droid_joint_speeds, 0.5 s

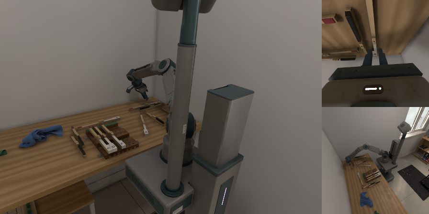R joints 34 61 43 67 -72 74 -70, 694 -256 77, 1 -51 -86, 100 0 0, 18. Torso joints 450. Base. Camera -475 560 649, 70 -58 -41, -62 -78 5

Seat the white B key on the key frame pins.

[-0.01, 0.06, -0.05, 0.04, -0.03, -0.08, 0.07, 0.75, 0.000, 0.000, 0.000, 0.000]
